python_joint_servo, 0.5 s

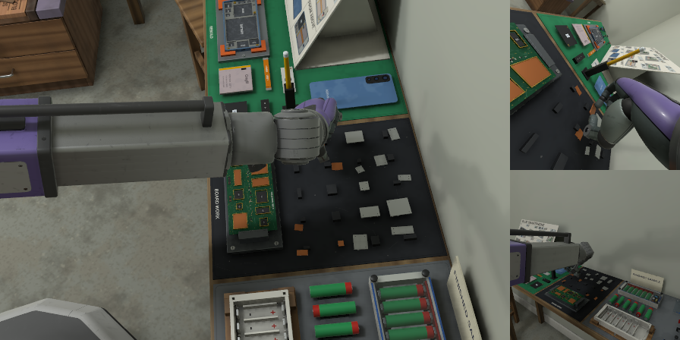R joints 7 75 203 47 -59 -111, 789 35 38, 37 -1 -93, 19 98 7, 1, tips 18 32 104, 18 63 105, 6 33 77, -8 29 70, -17 30 62. Torso joints 698. Base. Camera 553 -608 908, 10 58 -81, 95 -30 -10
arm.servo_j([0.115, 1.314, 0.203, 0.816, -1.037, -1.941])
arm.gripper.move(0.001)
arm.move_thumb(0.018, 0.032, 0.104)
arm.move_index(0.018, 0.063, 0.105)
arm.move_middle(0.006, 0.033, 0.077)
arm.move_ring(-0.008, 0.029, 0.070)
arm.move_little(-0.017, 0.030, 0.062)
torso.move(0.698)
base.move(0.000, 0.000, 0.000)

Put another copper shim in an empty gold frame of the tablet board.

arm.servo_j([0.214, 1.237, 0.084, 0.941, -0.921, -2.252])
arm.gripper.move(0.000)
arm.move_thumb(0.018, 0.034, 0.103)
arm.move_index(0.019, 0.059, 0.103)
arm.move_middle(0.006, 0.034, 0.077)
arm.move_ring(-0.008, 0.029, 0.068)
arm.move_little(-0.016, 0.031, 0.063)
base.move(0.000, 0.000, 0.001)
